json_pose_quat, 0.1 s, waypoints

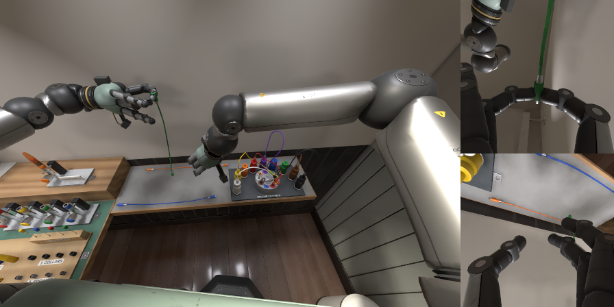R 507 129 1069, 40 33 -85, -64 77 -1, 30, tips 0 -25 145, 23 41 147, 0 23 147, -23 41 147. L 534 249 1307, 18 -98 -1, 98 18 0, 4, tips 0 12 128, 23 -89 140, 0 -9 130, -23 -89 140. Base. Camera 135 10 1513, 69 6 -72, 8 -100 0
{"right": {"position": [0.507, 0.129, 1.069], "rotation": [0.256, -0.327, 0.905, 0.089], "gripper": 0.030, "thumb": [0.000, -0.025, 0.145], "index": [0.023, 0.041, 0.147], "middle": [0.000, 0.023, 0.147], "ring": [-0.023, 0.041, 0.147]}, "left": {"position": [0.534, 0.249, 1.307], "rotation": [0.540, 0.454, 0.546, -0.453], "gripper": 0.004, "thumb": [0.000, 0.012, 0.128], "index": [0.023, -0.089, 0.140], "middle": [0.000, -0.009, 0.130], "ring": [-0.023, -0.089, 0.140]}, "base": [0.000, 0.000, 0.000]}

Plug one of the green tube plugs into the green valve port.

{"right": {"position": [0.505, 0.168, 1.042], "rotation": [0.257, -0.330, 0.904, 0.092], "thumb": [0.000, -0.025, 0.144], "middle": [0.000, 0.023, 0.146]}, "left": {"position": [0.535, 0.243, 1.338], "rotation": [0.541, 0.453, 0.545, -0.454], "gripper": 0.000, "thumb": [0.000, -0.003, 0.117], "middle": [0.000, 0.017, 0.110]}, "base": [0.000, 0.001, 0.000]}
